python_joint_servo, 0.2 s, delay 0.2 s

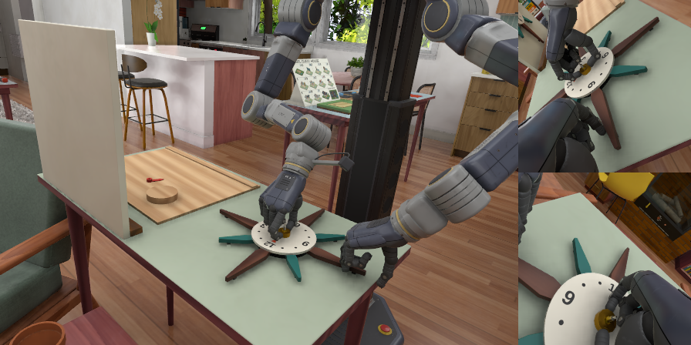R joints -1 26 -65 78 -8 -69 62, 441 78 795, -1 0 -100, 99 14 -1, 11, tips 16 29 106, 18 66 107, 6 44 66, -10 40 59, -21 40 53. L joints 66 63 -111 71 112 -56 -90, 432 266 798, 0 0 -100, -13 99 0, 35, tips 15 -12 124, 15 -81 125, 7 -44 75, -10 -40 66, -22 -39 60. Torso joints 643. Base. Camera 1006 496 1217, -70 -62 -37, -68 73 6
right.servo_j([-0.019, 0.449, -1.134, 1.354, -0.147, -1.210, 1.077])
right.gripper.move(0.011)
right.move_thumb(0.016, 0.029, 0.106)
right.move_index(0.018, 0.066, 0.107)
right.move_middle(0.006, 0.044, 0.066)
right.move_ring(-0.010, 0.040, 0.059)
right.move_little(-0.021, 0.040, 0.053)
left.servo_j([1.157, 1.106, -1.941, 1.233, 1.951, -0.969, -1.578])
left.gripper.move(0.035)
left.move_thumb(0.015, -0.012, 0.124)
left.move_index(0.015, -0.081, 0.125)
left.move_middle(0.007, -0.044, 0.075)
left.move_ring(-0.010, -0.040, 0.066)
left.move_little(-0.022, -0.039, 0.060)
torso.move(0.643)
base.move(0.000, 0.000, 0.000)

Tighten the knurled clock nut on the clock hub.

right.servo_j([-0.477, 0.634, -0.867, 1.021, -0.149, -1.660, 1.853])
right.gripper.move(0.000)
right.move_thumb(0.018, 0.040, 0.101)
right.move_index(0.019, 0.056, 0.103)
right.move_middle(0.006, 0.045, 0.062)
right.move_ring(-0.011, 0.042, 0.057)
right.move_little(-0.021, 0.041, 0.051)
left.gripper.move(0.036)
left.move_ring(-0.010, -0.041, 0.066)
left.move_little(-0.021, -0.039, 0.060)
